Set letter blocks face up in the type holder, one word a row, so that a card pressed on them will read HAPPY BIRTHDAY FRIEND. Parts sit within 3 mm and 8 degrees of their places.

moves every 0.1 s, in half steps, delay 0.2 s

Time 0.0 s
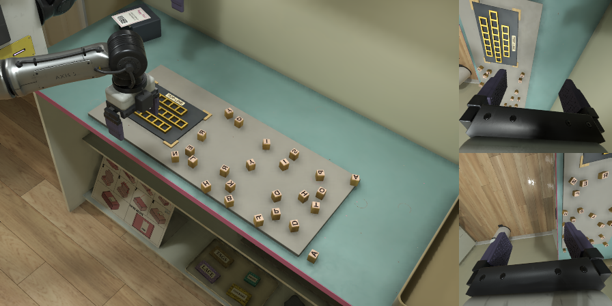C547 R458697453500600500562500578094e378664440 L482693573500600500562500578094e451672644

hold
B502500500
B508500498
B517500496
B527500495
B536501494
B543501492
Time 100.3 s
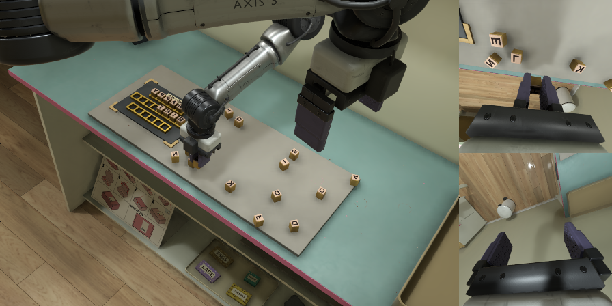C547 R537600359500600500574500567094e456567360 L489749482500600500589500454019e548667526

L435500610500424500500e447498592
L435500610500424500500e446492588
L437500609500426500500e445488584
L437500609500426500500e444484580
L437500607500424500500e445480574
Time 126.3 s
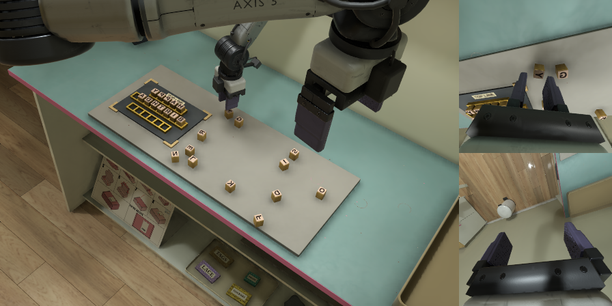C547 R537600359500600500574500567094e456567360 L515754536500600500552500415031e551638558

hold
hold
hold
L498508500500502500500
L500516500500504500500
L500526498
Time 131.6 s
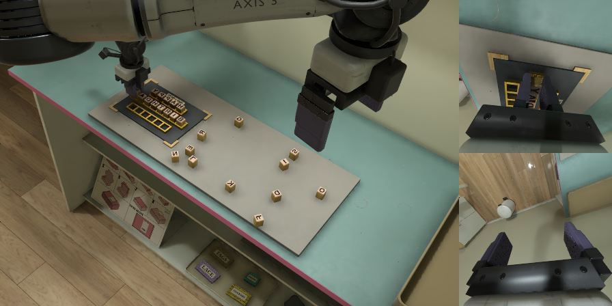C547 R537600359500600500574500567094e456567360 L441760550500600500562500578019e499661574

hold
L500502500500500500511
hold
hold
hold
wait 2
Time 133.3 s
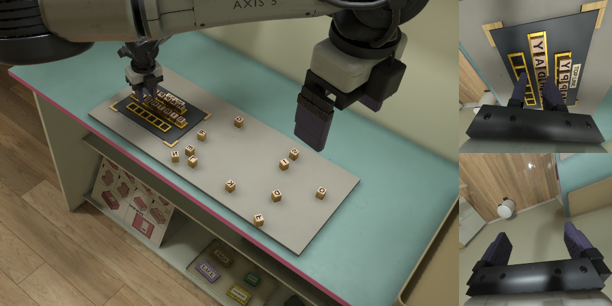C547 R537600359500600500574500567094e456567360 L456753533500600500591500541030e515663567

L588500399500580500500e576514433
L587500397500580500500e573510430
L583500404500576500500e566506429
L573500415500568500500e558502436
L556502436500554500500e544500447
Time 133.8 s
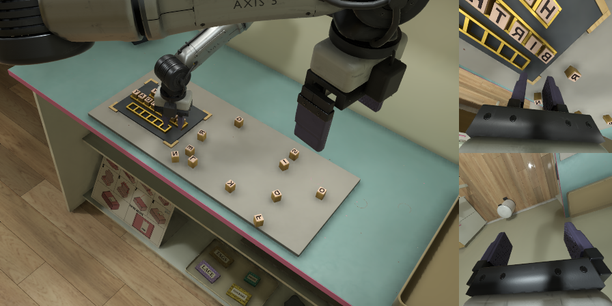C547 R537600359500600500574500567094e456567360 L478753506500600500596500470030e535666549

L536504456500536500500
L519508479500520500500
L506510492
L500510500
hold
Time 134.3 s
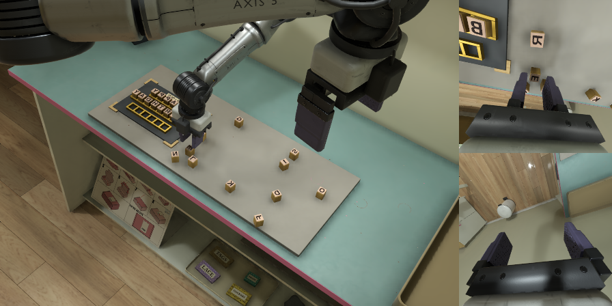C547 R537600359500600500574500567094e456567360 L487755496500600500582500443030e541666540

L500500500
hold
hold
L500508500500502500500
L500516498
L498526499
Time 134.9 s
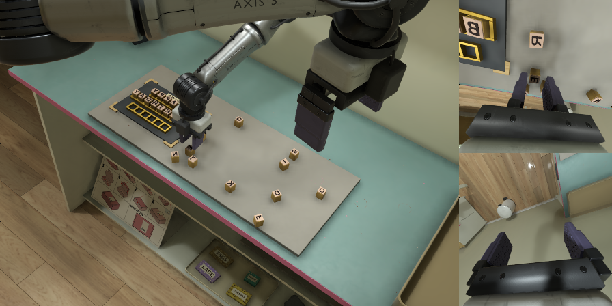C547 R537600359500600500574500567094e456567360 L487756496500600500582500443030e541667540

L498530500
L500526502
L502516500
hold
hold
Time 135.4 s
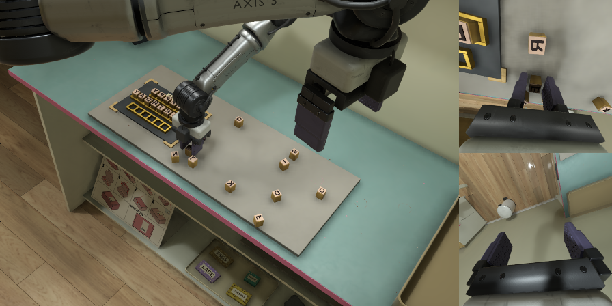C547 R537600359500600500574500567094e456567360 L487762496500600500582500443030e539669539

L500500500500500500470
hold
hold
hold
hold
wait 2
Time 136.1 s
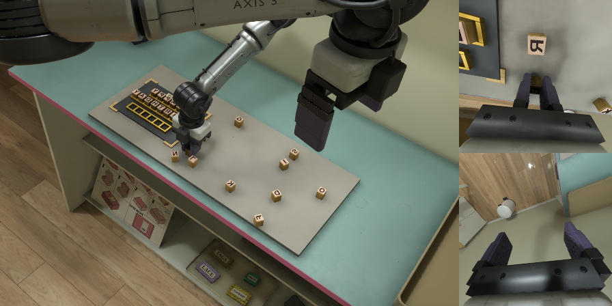C547 R537600359500600500574500567094e456567360 L487762495500600500582500443019e539670539

hold
L500486500
L500470500
L499452502500504500500
L493442506500510500500
L486454516500526500500
L474476525500542500500
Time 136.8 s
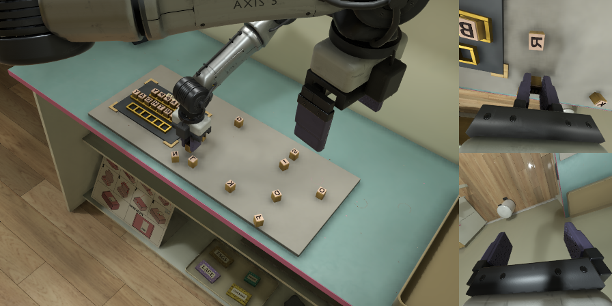C547 R537600359500600500574500567094e456567360 L486753496500600500580500440019e541666541

L461492535500558500500e502504491
L451498544500570500500e497512486
L443500552500576500500e489516488
L433500561500576500500e481522490
L430500564500576500500
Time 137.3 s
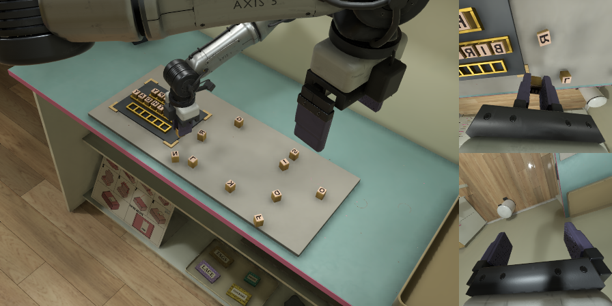C547 R537600359500600500574500567094e456567360 L478750504500600500544500410019e541667540

L432500563502576500500
L435500560502576500500
L441500552500574502500e469526491
L451500544500568502500e468518504
L464502536500558500500e470510518
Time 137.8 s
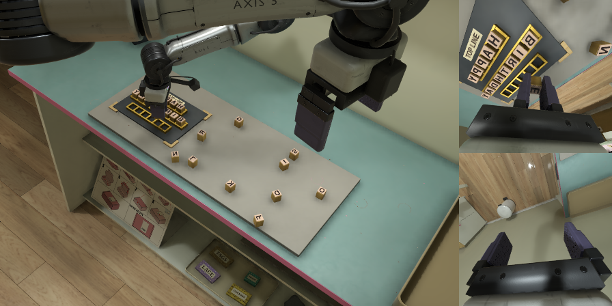C547 R537600359500600500574500567094e456567360 L460750521500600500475500403019e534674537

L475506523500542500500e477508514
L485514514500526500500
L493524506500512500500
L499532502
L500530500
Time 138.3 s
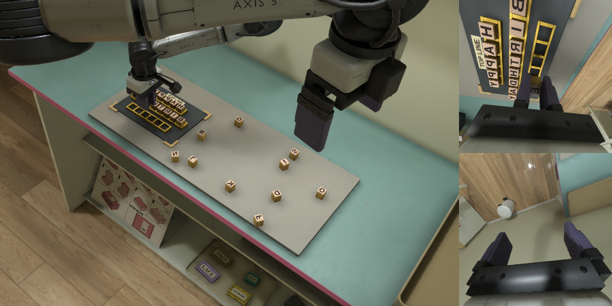C547 R537600359500600500574500567094e456567360 L452753528500600500438500421019e528677539

L500520500
L500510500
hold
hold
hold
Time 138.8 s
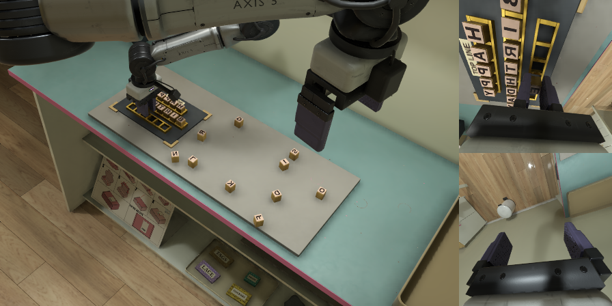C547 R537600359500600500574500567094e456567360 L452757528500600500438500421019e527678538

L500506500
L500512500
L498516500
L498514500
L500510500
hold
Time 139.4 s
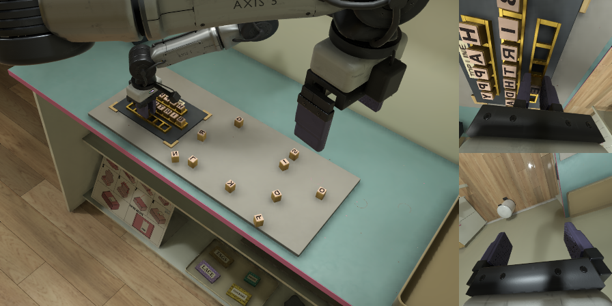C547 R537600359500600500574500567094e456567360 L452760528500600500438500421019e526679537

hold
L500500500500500500512
hold
hold
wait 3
L500494500
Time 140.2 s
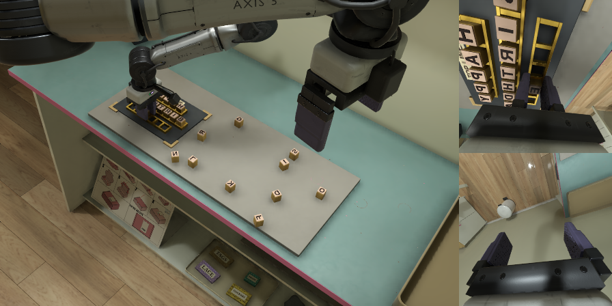C547 R537600359500600500574500567094e456567360 L452761528500600500438500421031e525679537

L500480500
L507468496
L518464491500496500500
L539472484500490500500
L563486473500482500500
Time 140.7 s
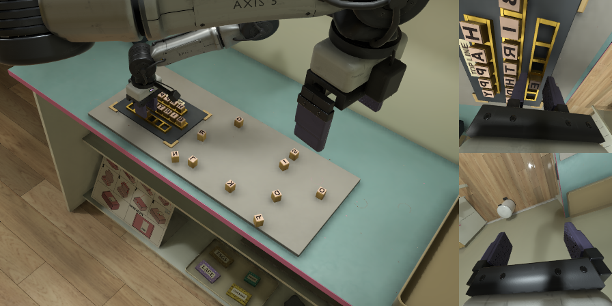C547 R537600359500600500574500567094e456567360 L454755527500600500439500420031e528677538

L587498461500474500500e560458499
L606502454500468500500e565448498
L615500450500462500500e565442504
L619500451500456500500e558440508
L618500447500454500500
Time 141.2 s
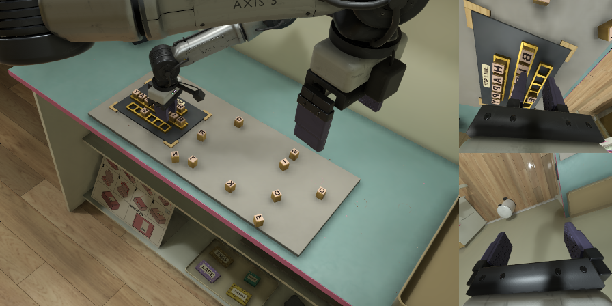C547 R537600359500600500574500567094e456567360 L474753518500600500457500410031e544665539

L618500447500452498500
L619500449500452498500
L618500451500454500500
L619500449500454500500
L618500447500452500500
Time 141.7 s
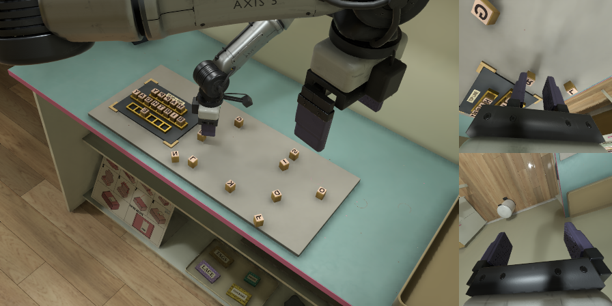C547 R536600359500600500574500567094e456567360 L505753504500600500499500400031e555651541

L617500447500454500500
L617500449500460500500e525476477
L610500453500466500500e524480473
L596500457500472498500
L570502467500480500500
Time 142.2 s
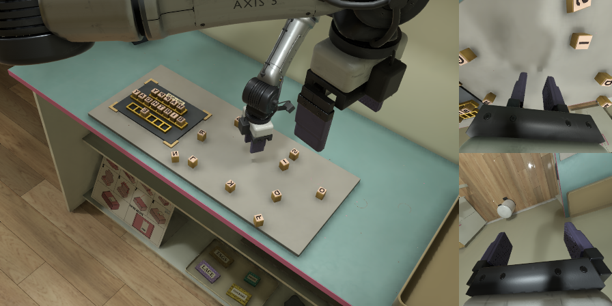C547 R537600359500600500574500567094e456567360 L539753489500600500542500409031e561644536

L546504478500488500500
L526506489500494500500
L510510498
hold
L498504500
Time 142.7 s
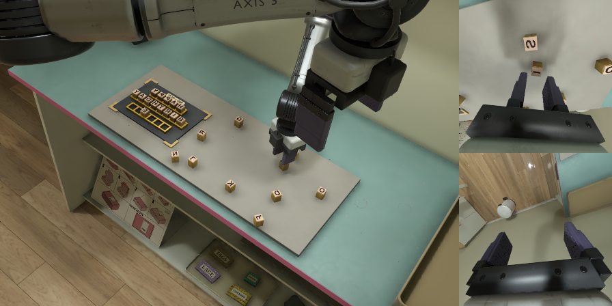C547 R537600359500600500574500567094e456567360 L551754484499600500551500414031e563644532

L498502500
hold
hold
hold
L500508500500498500500
